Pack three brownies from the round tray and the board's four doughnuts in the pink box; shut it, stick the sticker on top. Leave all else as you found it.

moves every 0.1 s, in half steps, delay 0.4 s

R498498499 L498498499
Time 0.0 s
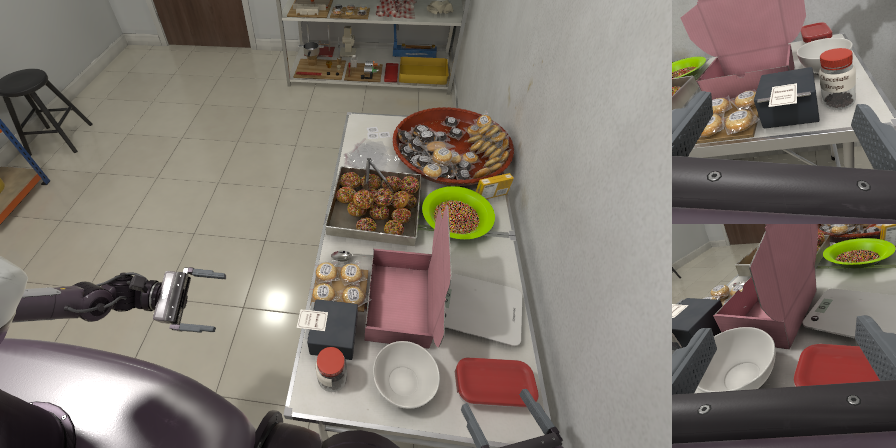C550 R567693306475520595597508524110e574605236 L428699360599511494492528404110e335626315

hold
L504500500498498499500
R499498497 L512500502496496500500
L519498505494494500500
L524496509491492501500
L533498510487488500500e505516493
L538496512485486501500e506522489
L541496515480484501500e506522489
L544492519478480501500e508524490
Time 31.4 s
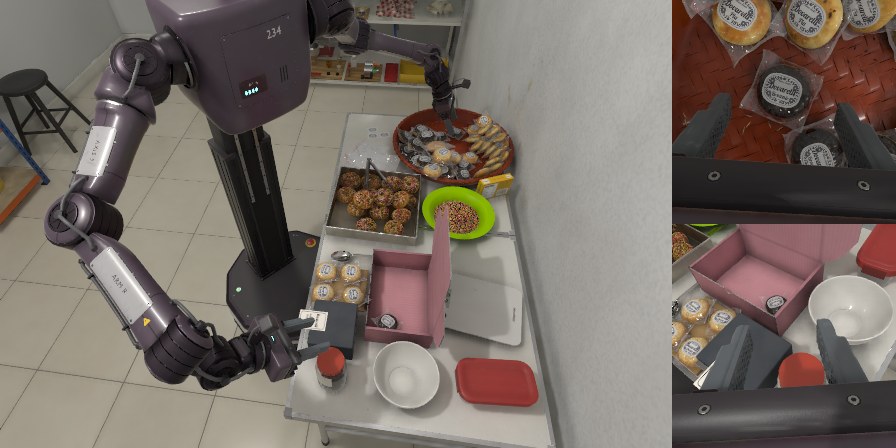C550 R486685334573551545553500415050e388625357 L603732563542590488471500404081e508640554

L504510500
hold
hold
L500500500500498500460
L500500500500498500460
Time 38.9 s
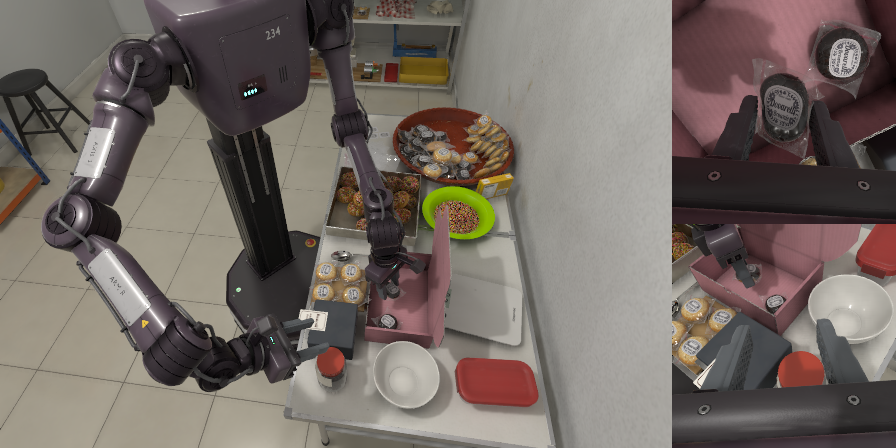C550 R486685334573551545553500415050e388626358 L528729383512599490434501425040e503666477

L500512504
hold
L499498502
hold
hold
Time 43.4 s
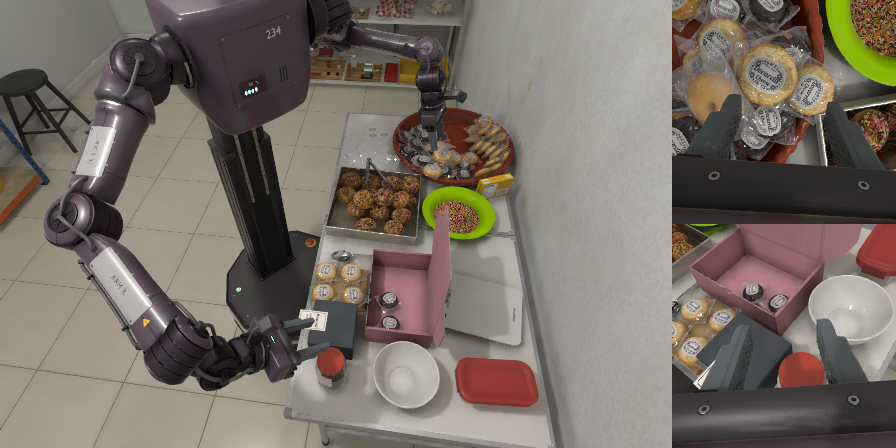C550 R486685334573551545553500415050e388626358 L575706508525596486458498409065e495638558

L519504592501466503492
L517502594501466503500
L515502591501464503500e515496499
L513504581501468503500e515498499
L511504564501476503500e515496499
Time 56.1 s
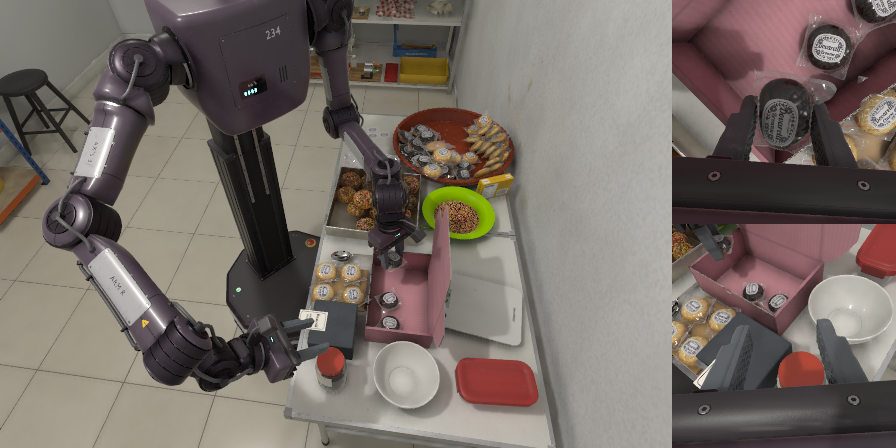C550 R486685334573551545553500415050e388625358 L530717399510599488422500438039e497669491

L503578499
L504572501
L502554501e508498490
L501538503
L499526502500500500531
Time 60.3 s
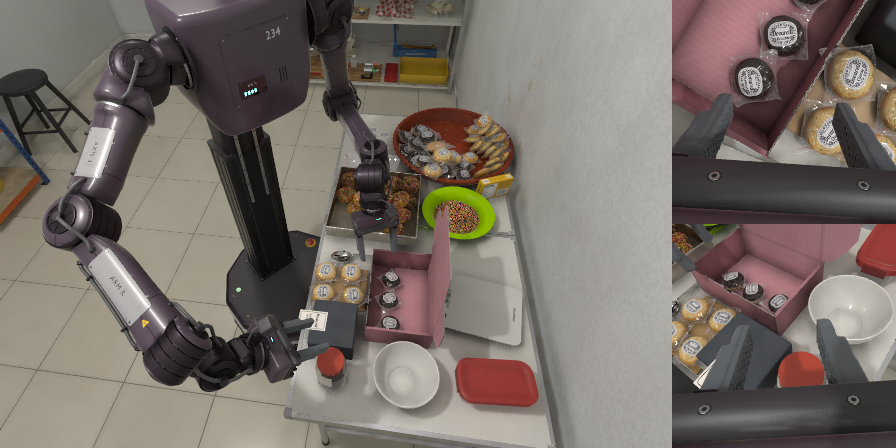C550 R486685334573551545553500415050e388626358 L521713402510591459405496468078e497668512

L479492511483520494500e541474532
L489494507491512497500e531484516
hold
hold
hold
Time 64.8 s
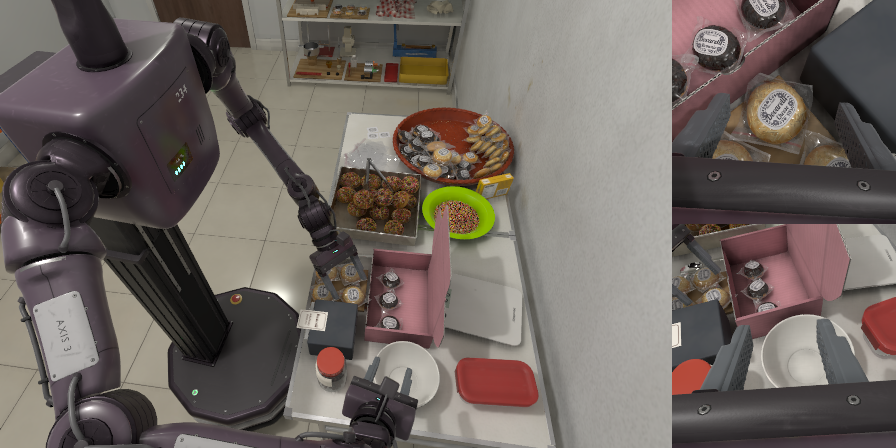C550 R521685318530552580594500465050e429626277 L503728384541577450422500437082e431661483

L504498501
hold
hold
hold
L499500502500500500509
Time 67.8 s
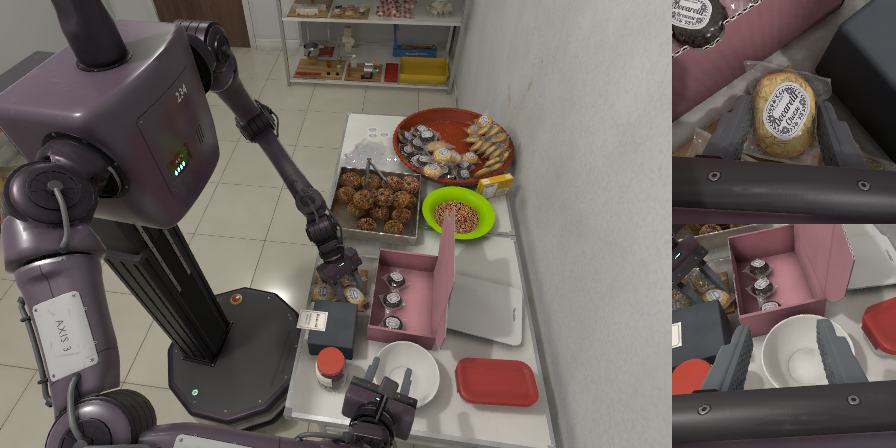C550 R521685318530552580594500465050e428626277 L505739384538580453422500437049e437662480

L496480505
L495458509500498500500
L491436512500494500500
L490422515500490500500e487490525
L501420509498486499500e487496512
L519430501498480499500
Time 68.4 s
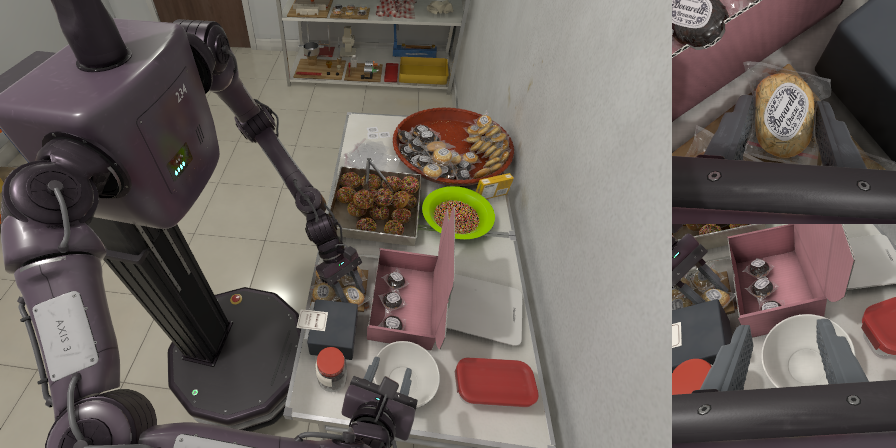C550 R521685318530552580594500465050e428626277 L505738385538580453422500437047e437662481

L548454486500474500500
L572476473500470500500
L586490464498466499500
L591496461499466497500e550518416
L591498461501466498500
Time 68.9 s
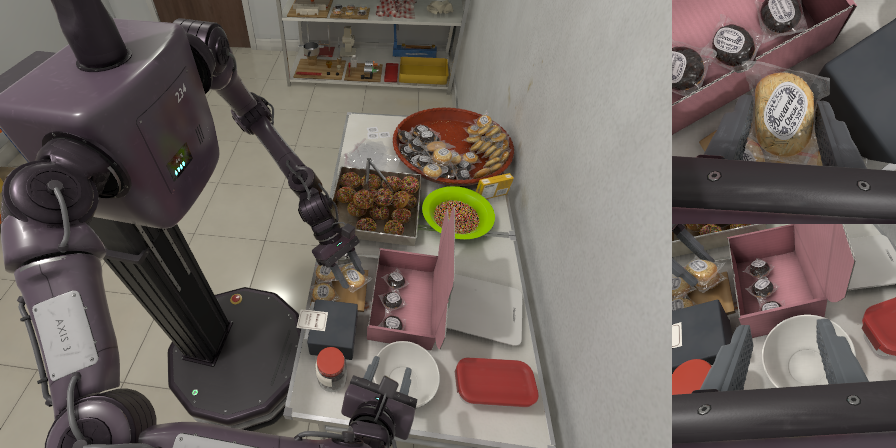C550 R521685318530552580594500465050e428626277 L505718387544579458430500428047e434660485

L586498464500466500500
L578496469499470497500
L560496475499476497500
L532498488
L509498499
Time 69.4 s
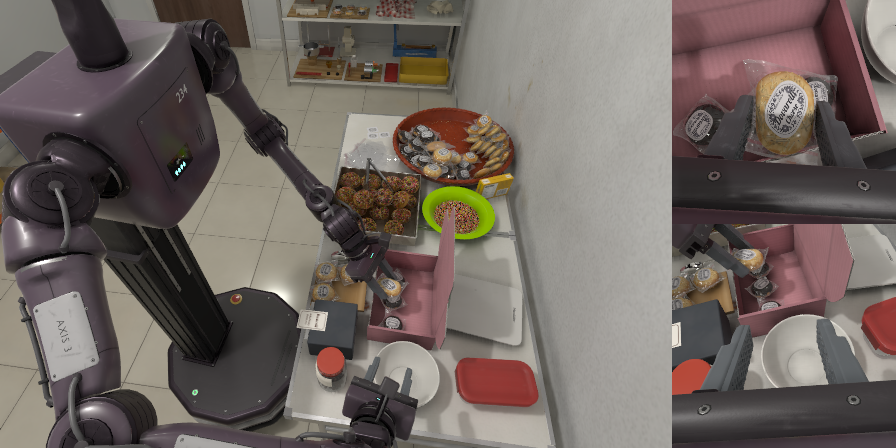C550 R521685318530552580594500465050e428626277 L526716378554579471453500412047e446665466

hold
hold
hold
hold
hold
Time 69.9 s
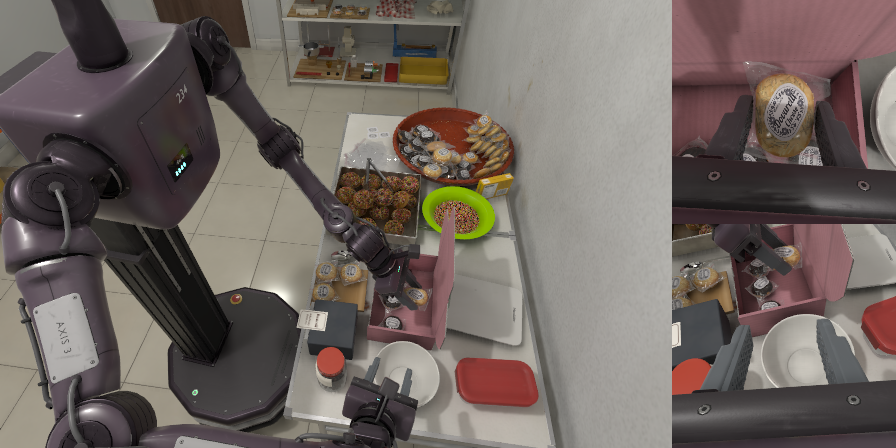C550 R521685318530552580594500465050e428626277 L542716371559579482472500404047e456663453

L497498501500498500500
L499502502
L504524501500502500500
L509550499e501500475
L514572497500502500500e505500463
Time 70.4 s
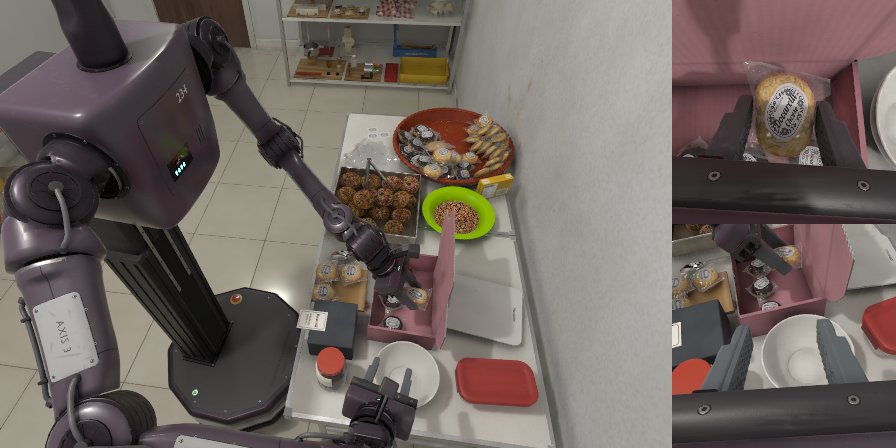C550 R521685318530552580594500465050e428626277 L542716371559579482472500404047e456663453

L516580497e511496459
L513570499500502500500
L509554499
L507538498
L504524501498500499535
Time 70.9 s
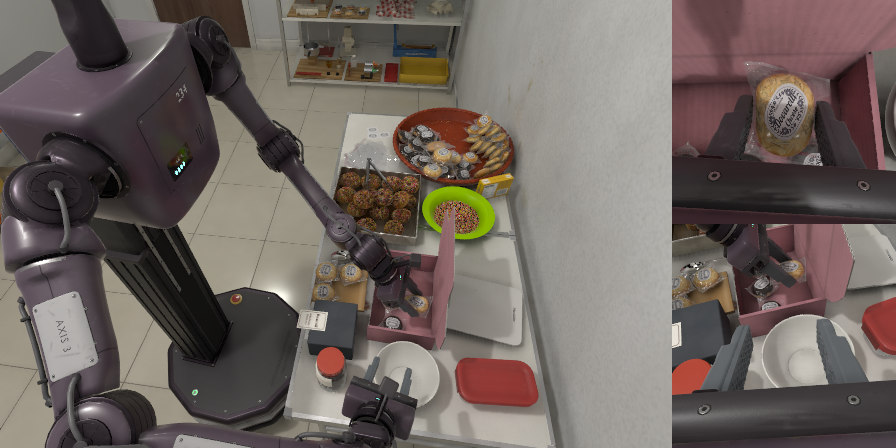C550 R521685318530552580594500465050e428626277 L544724371559579482471500404047e456663449

L502510501
hold
hold
hold
hold
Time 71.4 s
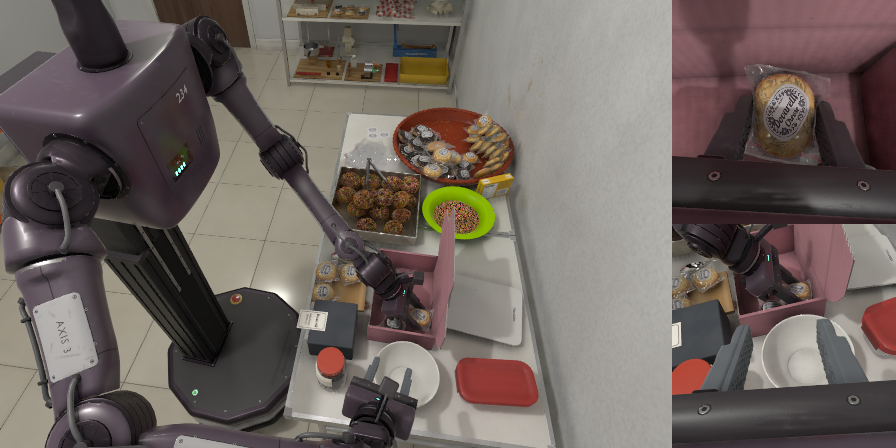C550 R521685318530552580594500465050e428626277 L548740369559579482470500405047e459661441

hold
hold
hold
hold
hold
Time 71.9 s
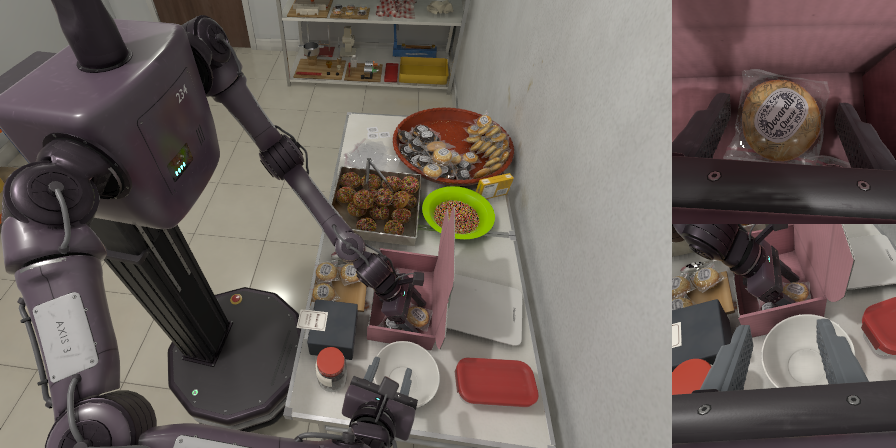C550 R521685318530552580594500465050e428626277 L548741369559579481470499405082e459661441

hold
hold
L492474504
L487446506
L484426509
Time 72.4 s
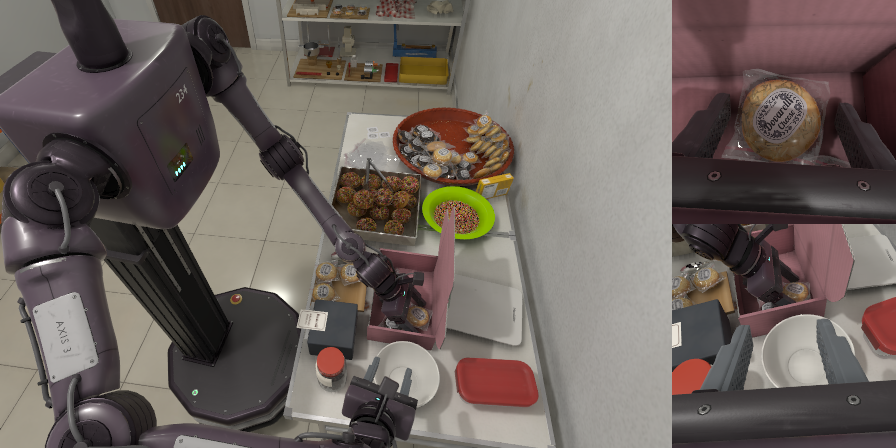C550 R521685318530552580594500465050e428626277 L548741369559579481470499404082e459661441

L481418510500502500503e488506534
L477420511e486506533
L468432516500504500506e484506537
L454450532500508500500e472508552
L440468548502514501503e459506566
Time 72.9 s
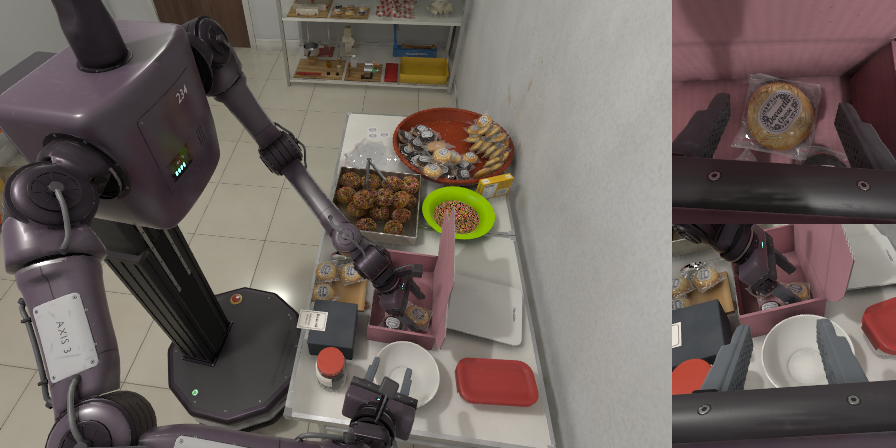C550 R521685318530552580594500465050e428626277 L546733370559579481470499404082e457662448

L425488558502518501500e446504576
L418498566500520500503e438496582
L416504567500520500500e437488585
L416504567500520500500e441476585
L414504566499522502500e445466584
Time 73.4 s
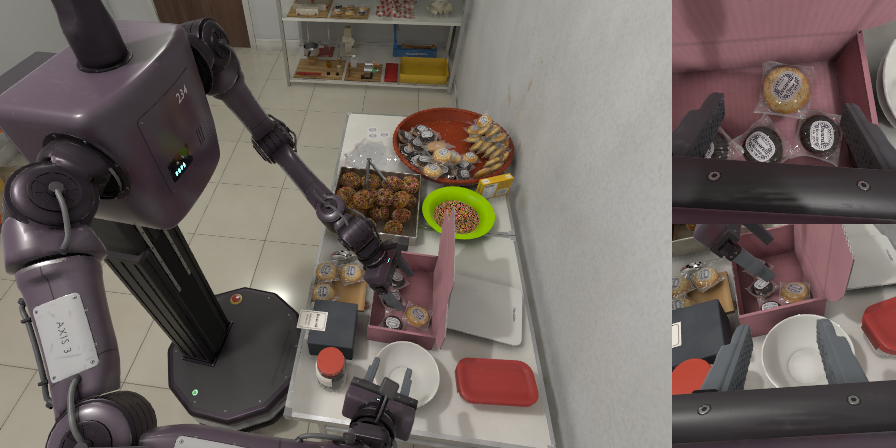C550 R521685318530552580594500465050e428626277 L535715377557579478464500407091e449664462

L416504567499522502500e451456582
L427504558501518503500
L443504545502514501503
L467502526
hold
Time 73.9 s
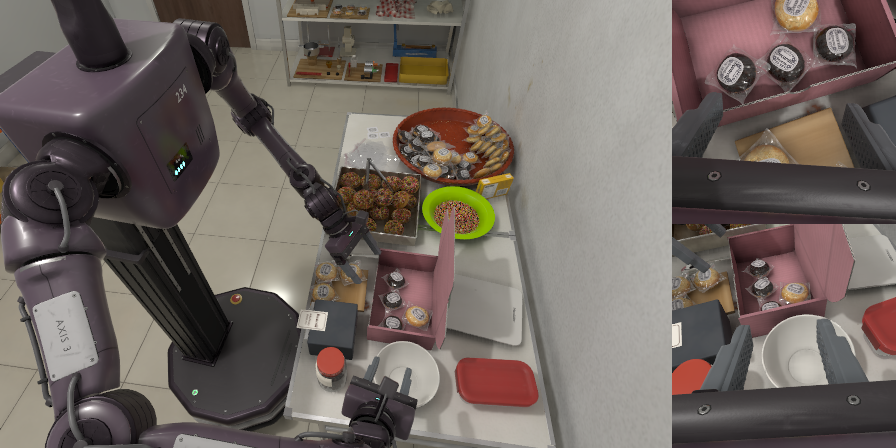C550 R521685318530552580594500465050e428626277 L512715395551579467446500416094e433659487

hold
hold
hold
hold
hold
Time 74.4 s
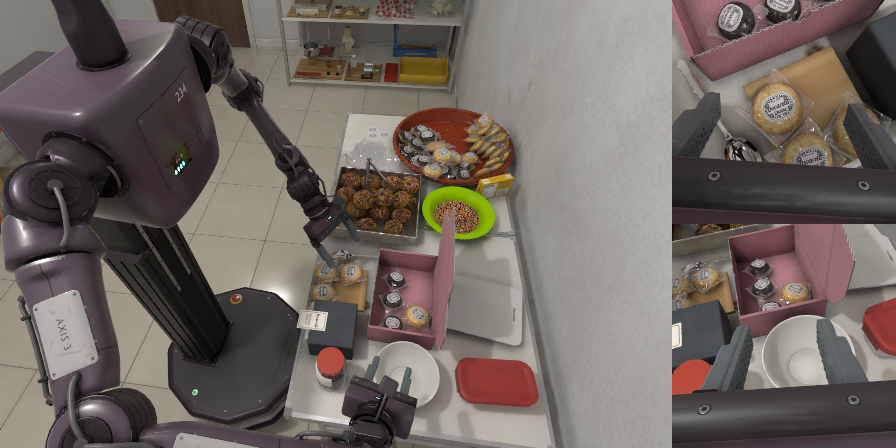C550 R521685318530552580594500465050e429626277 L499715405547580463438500422097e427650500

R497498501 L504526501
L509554499
L514568497
L514574497e504526467
L510564497e503524469
L505546498e505516476
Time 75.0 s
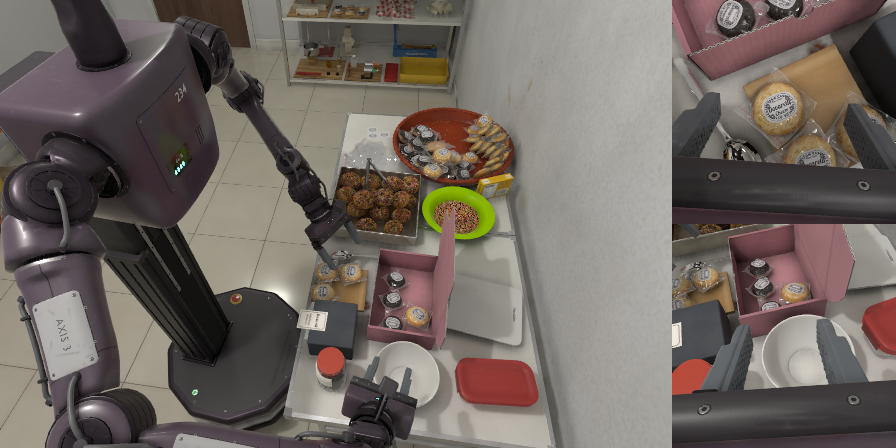C550 R521685318530552580594500465050e429626277 L500720405547580463438500422097e427651499

L505532498e505512481
L503526499
L500516500
hold
hold
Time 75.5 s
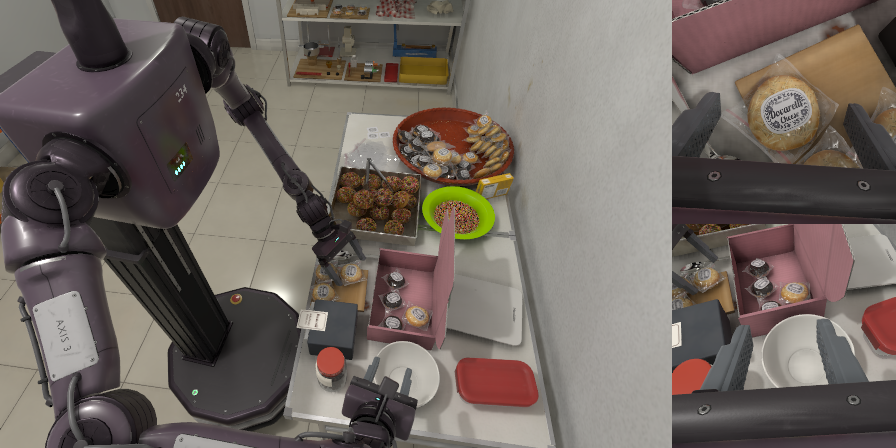C550 R521685318530552580594500465050e428626277 L503735403547580463438500422097e428657492

L499498502500500500460
L497498501500500500460
L497498501500500500460
L497500501
L499500502500500500460
L499498502500500500468
L499498502
hold
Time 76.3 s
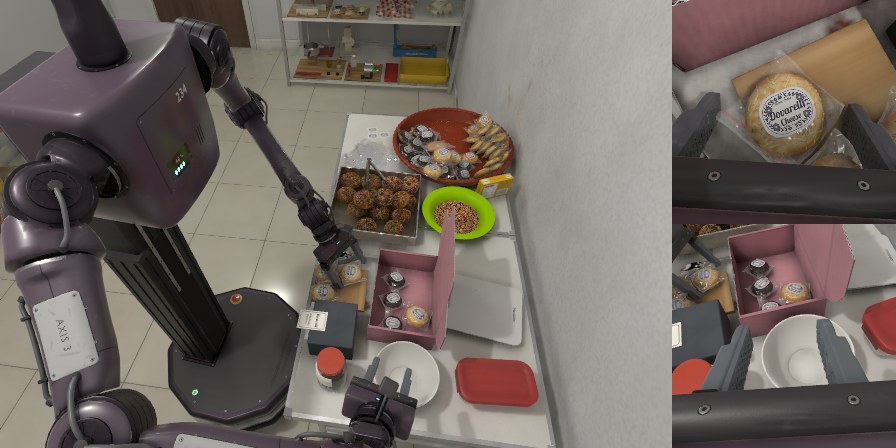C550 R521685318530552580594500465050e429625277 L504739403547580463438500422095e429658490

hold
hold
L497480503
L493456508
L487430512498494499500
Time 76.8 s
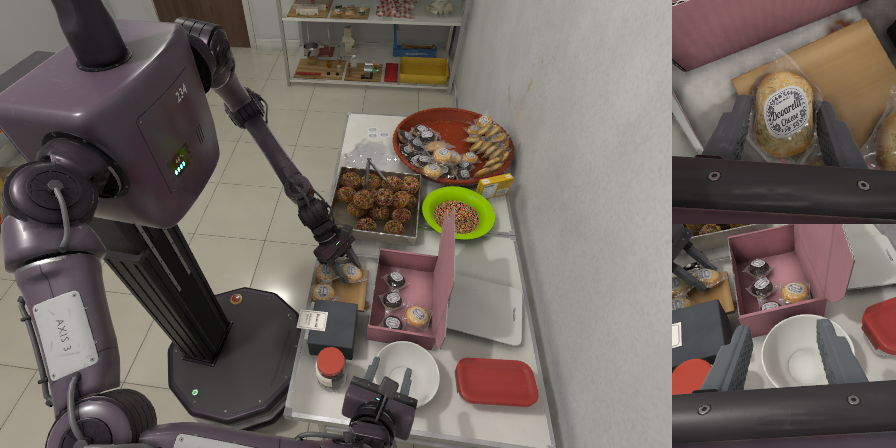C550 R521685318530552580594500465050e429625277 L504739403547580463438500422049e429658490

L489414513498488499500e483480528
L505418508500480500500e488494508
L528434500500474500500e501512485
L559460485501470498500e519534454
L584482475501466498500
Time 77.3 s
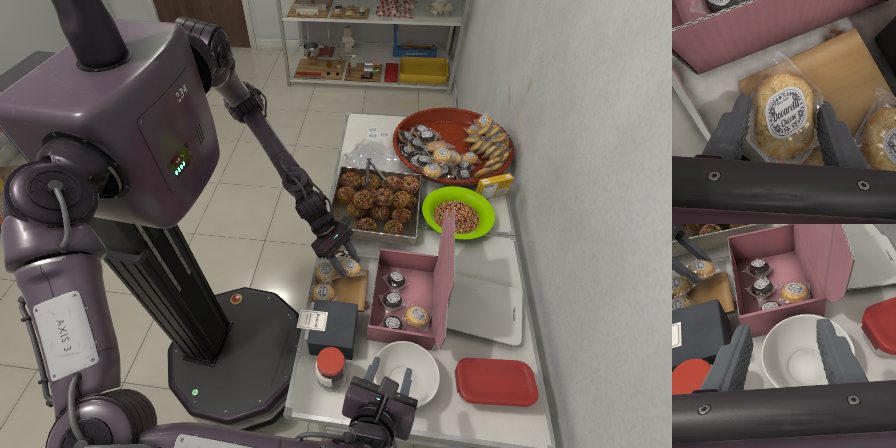C550 R521685318530552580594500465050e429625277 L503732404547580463438500421049e428655494

L597494470500464500500
L599498468498462499500
L598498470499462497500e574522410
L596496471501464498500e574512408
L582496475501468498500
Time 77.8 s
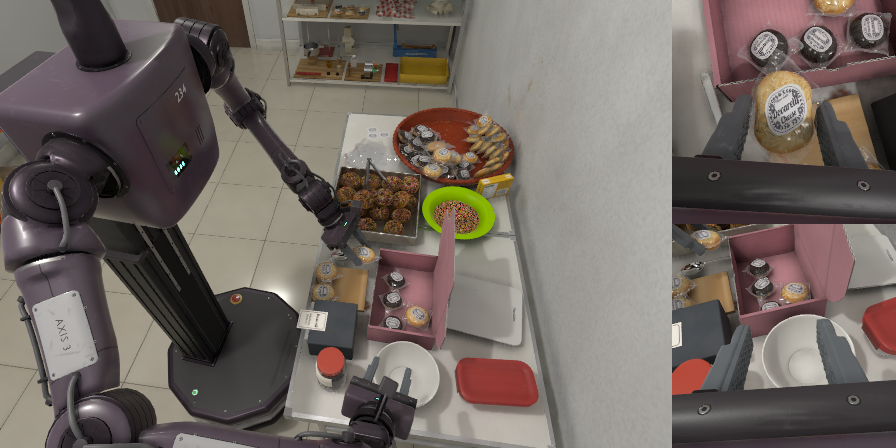C550 R521685318530552580594500465050e429626277 L514716402556579477461500408049e430659487

L565496481499474497500
L535498492499486497500
L509498499500496500500
hold
hold
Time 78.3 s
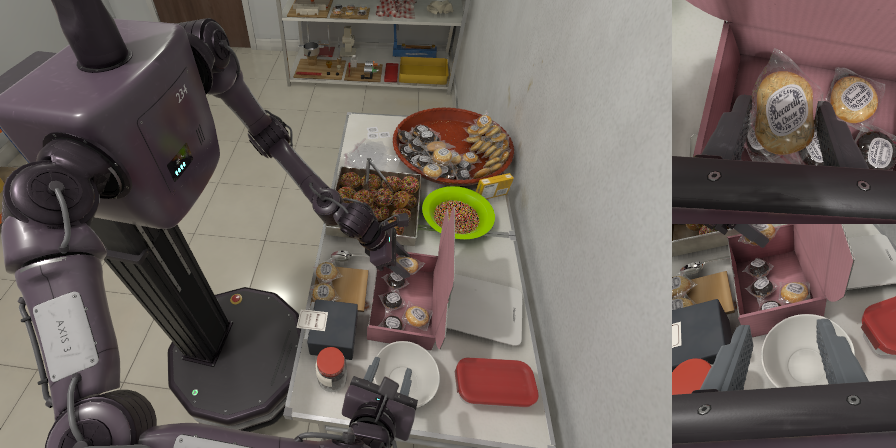C550 R521685318530552580594500465050e428626277 L541715394561579497495500400049e449664464

hold
hold
L499500504
L499500504
hold
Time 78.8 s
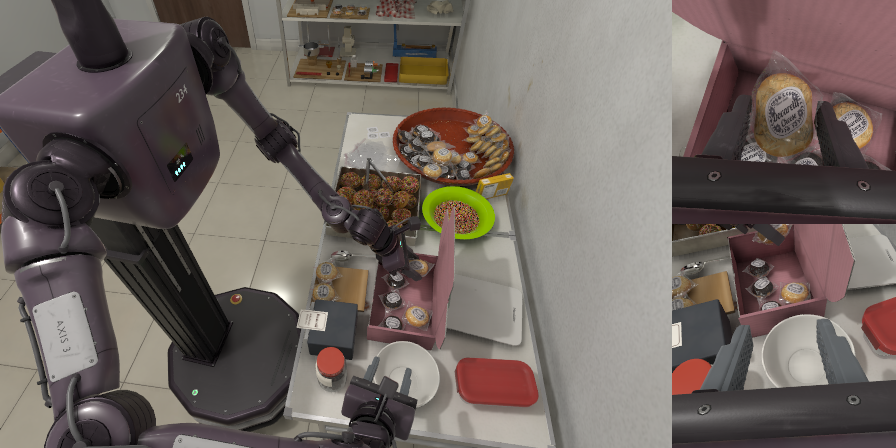C550 R521685318530552580594500465050e428626277 L545715392561579501501500400049e453663460

hold
L499498502
hold
L501512503
L508536503
L512558502
L515576501
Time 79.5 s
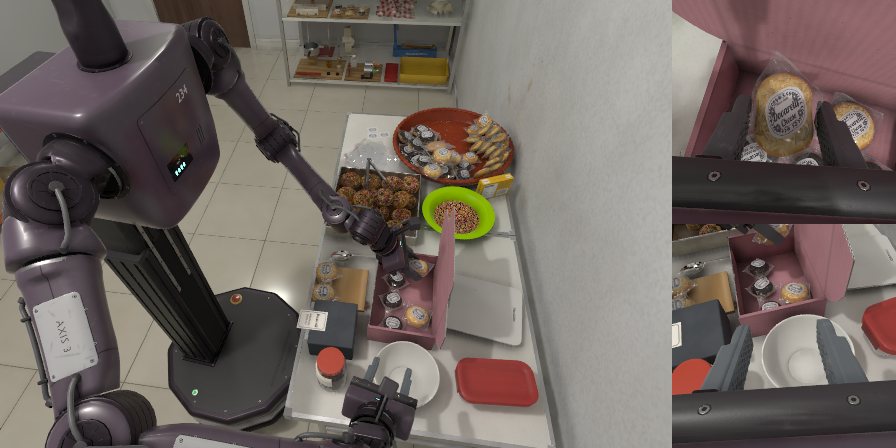C550 R521685318530552580594500465050e428626277 L546716393561579500501500400049e453663460

L515578501e505500457
L513564500
L508546501
L506532502
L501520503500500500533
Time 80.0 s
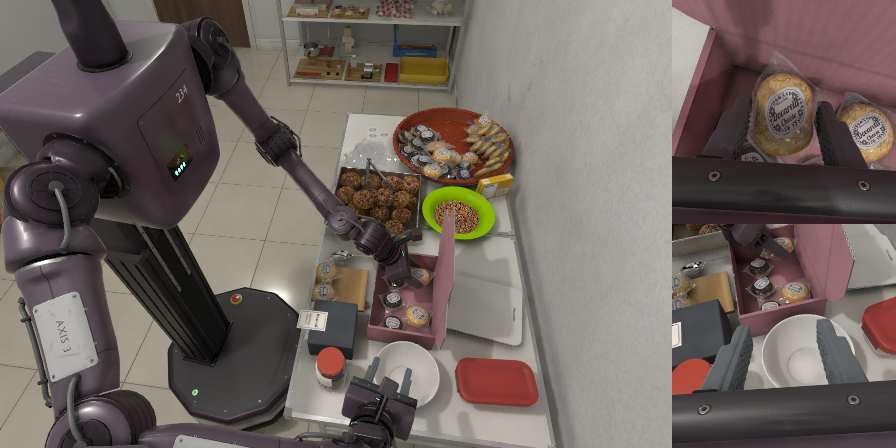C550 R521685318530552580594500465050e428626277 L549728393561579501501500400049e454664456

hold
L499500502
hold
hold
hold
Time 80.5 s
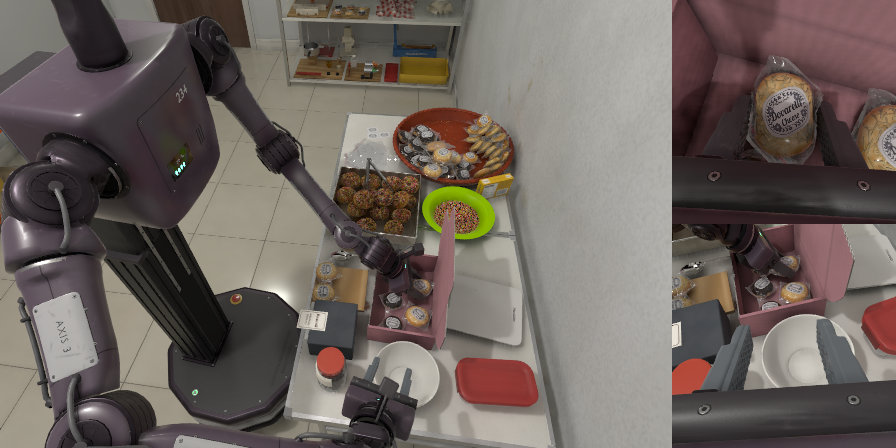C550 R521685318530552580594500465050e428625277 L551741393561579501501500400049e456663449

hold
hold
hold
hold
hold
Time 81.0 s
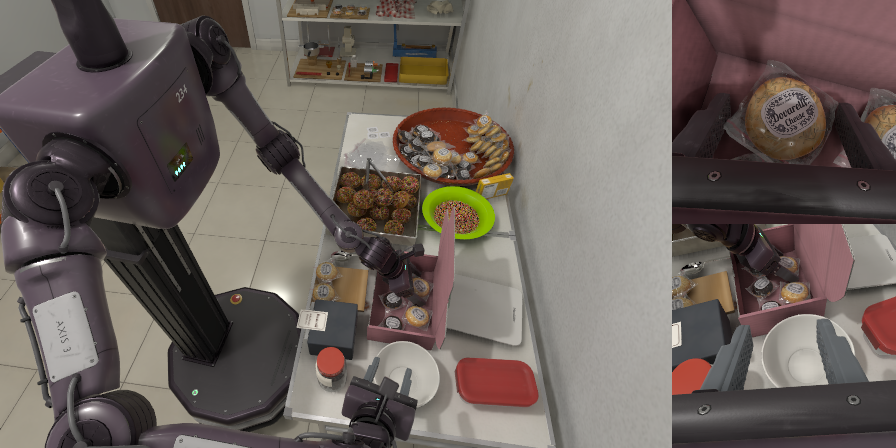C550 R521685318530552580594500465050e428625277 L551741393561579501501500400082e456663448

hold
hold
hold
hold
L497492501
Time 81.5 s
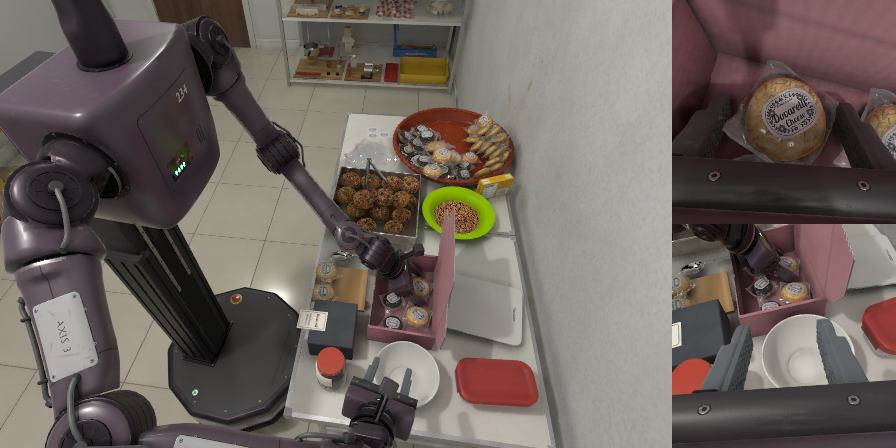C550 R521685318530552580594500465050e428625277 L551741393561579501501500400082e456663448

L493472502
L488450504
L483430505
L478418502
L473418503498506499500e485504535
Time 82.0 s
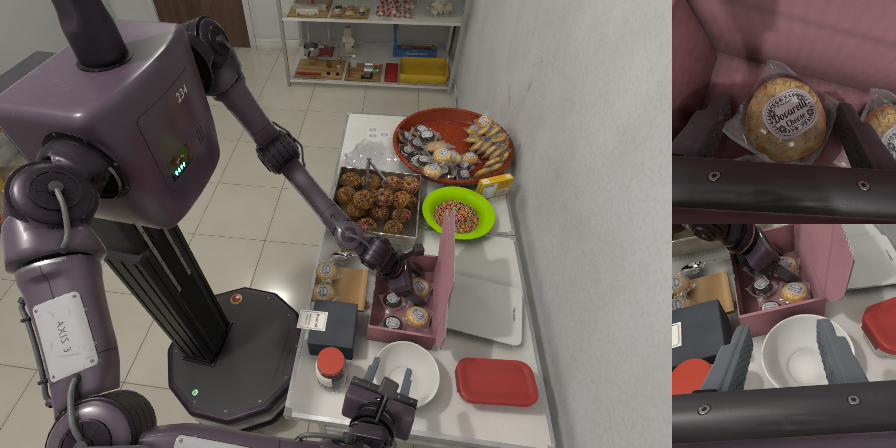C550 R521685318530552580594500465050e428625277 L551740392561579501501500400082e456663449

L468430505498512499500e478504537
L462452510499516497500e475502540
L460472511499522497503
L455488513499528497500
L448494513497534497500
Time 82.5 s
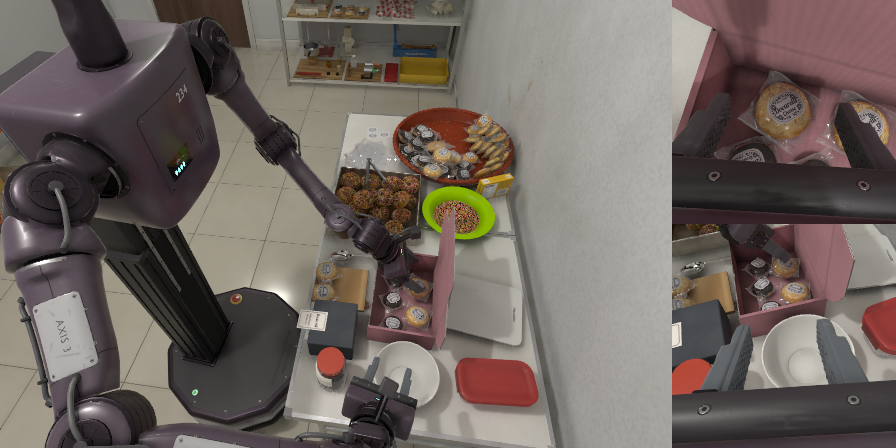C550 R521685318530552580594500465050e428626277 L547724393562579500500500400082e452664459

L444498513497536497500
L443498515497536497500e450492548
L441500515497538497500e455488547
L441502515497538497500
L441500515497538497500
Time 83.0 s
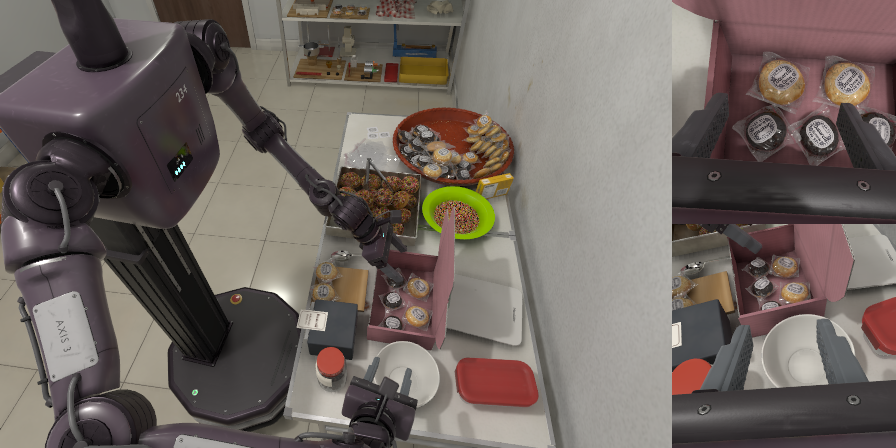C550 R521685318530552580594500465050e428625277 L534714395561577483476498403085e441664473

L441500515497538497503
L441500515497536497500
L441500516497536497500e492466546
L441500516497538497500e495466543
L439502516497538497500e500464540
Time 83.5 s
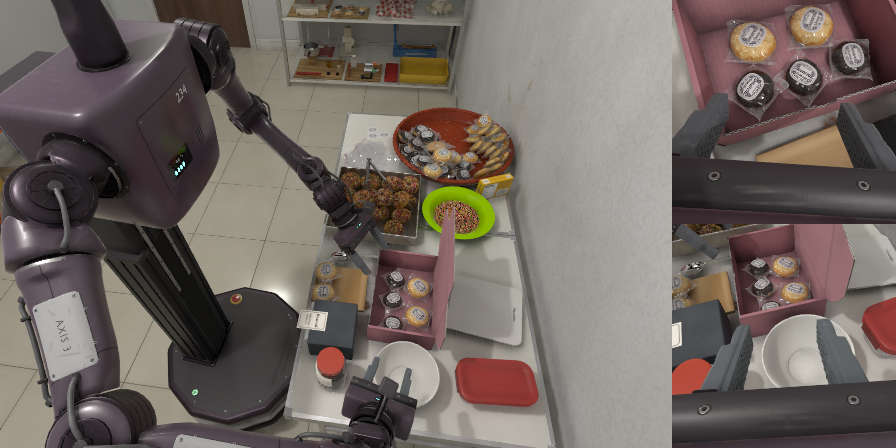C550 R521685318530552580594500465050e428626277 L520714398555575463446498416085e430659488

L439502516497536497500e503462537
L439500516497538497500e506462534
L438500518497538497500e508464531
L441500516499536497500
L448500515498532499500
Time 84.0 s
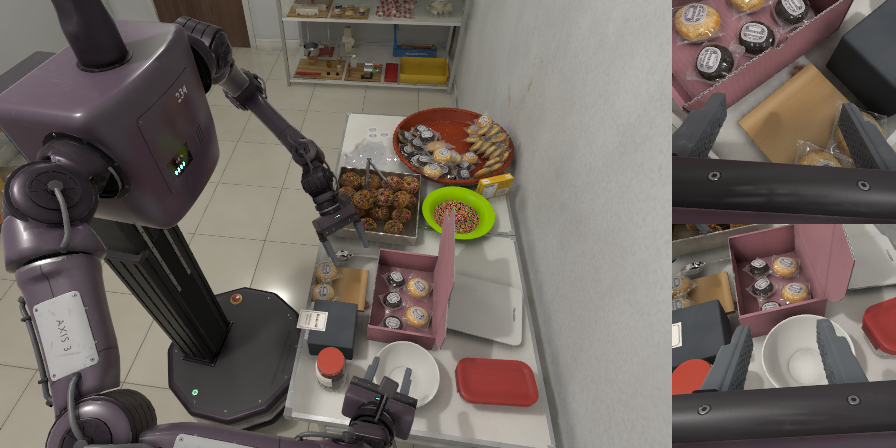C550 R521685318530552580594500465050e428626277 L502715403539572442418498443088e428649501

L457500512498526499500
L474500507498514499500
hold
hold
hold
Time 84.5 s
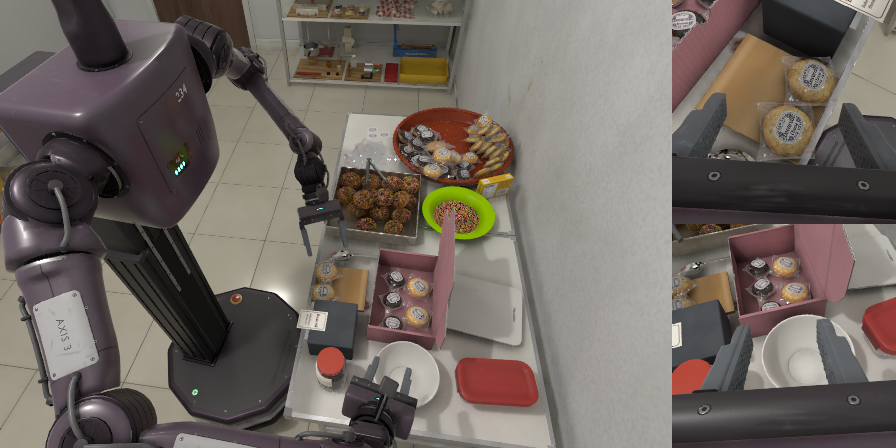C550 R521685318530552580594500465050e429626277 L488715406520570432404500471088e429639510

hold
L503526499500492500500
L506554496500482500500
L507572492500478500500
L505576491500478500500
L505564491501486498500
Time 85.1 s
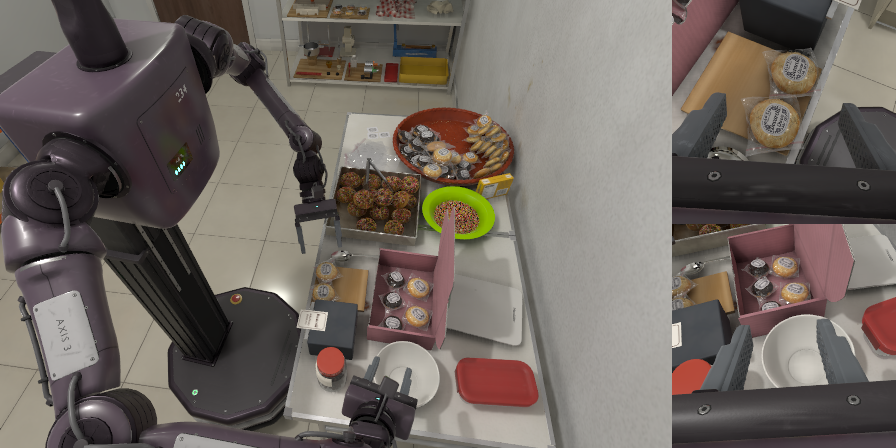C550 R521685318530552580594500465050e429626277 L483715408514569429402500480088e430637511

L503548492501494498500
L503534492e497524473
L502526494
L501514498
hold
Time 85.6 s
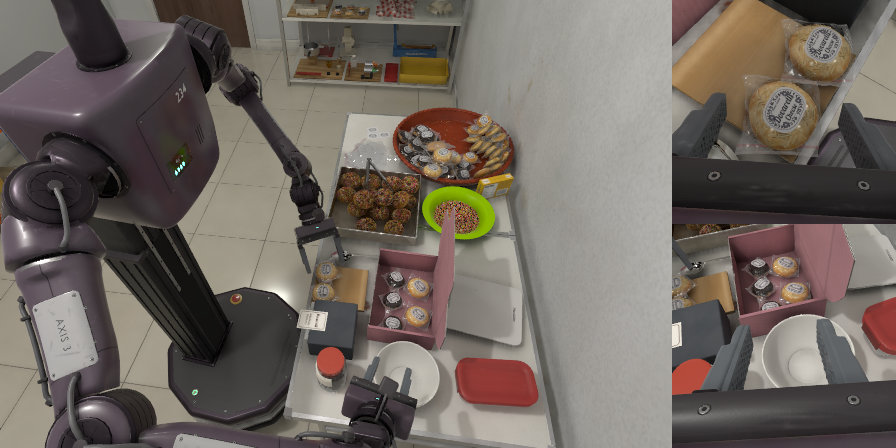C550 R521685318530552580594500465050e429626277 L485733405526569433407500464088e425647503

hold
L497498501500500500460
hold
hold
hold
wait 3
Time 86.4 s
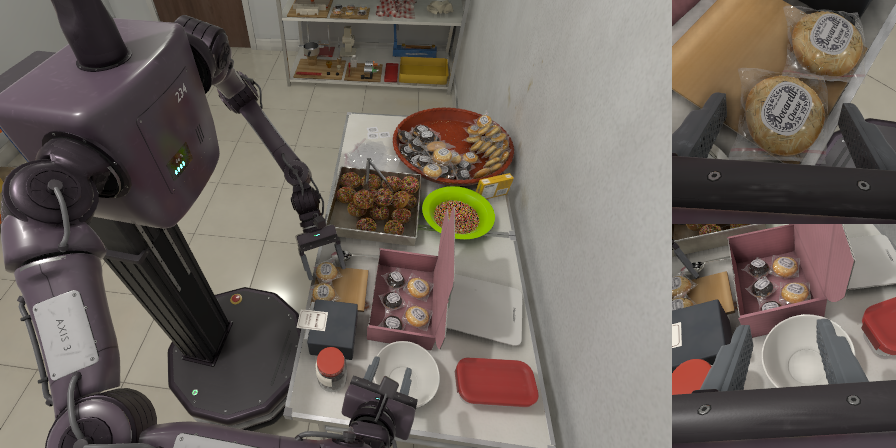C550 R521685318530552580594500465050e429625277 L486739404527569433407500463088e424651499

hold
hold
hold
L498480506
L496458511500498500500
